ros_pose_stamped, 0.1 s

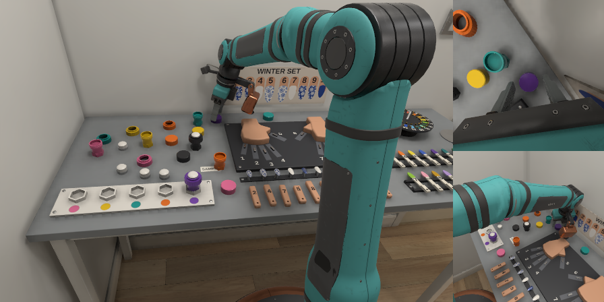R 684 316 32, 5 22 -97, 98 -19 0, 57. Camera -226 234 527, 81 3 -59, 8 -100 5
pose: {position: {x: 0.6842, y: 0.3158, z: 0.0319}, orientation: {x: -0.768, y: -0.631, z: -0.088, w: 0.070}}
gripper: {position: 0.0570}

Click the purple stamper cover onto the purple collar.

pose: {position: {x: 0.6839, y: 0.3156, z: 0.0177}, orientation: {x: -0.768, y: -0.631, z: -0.087, w: 0.070}}
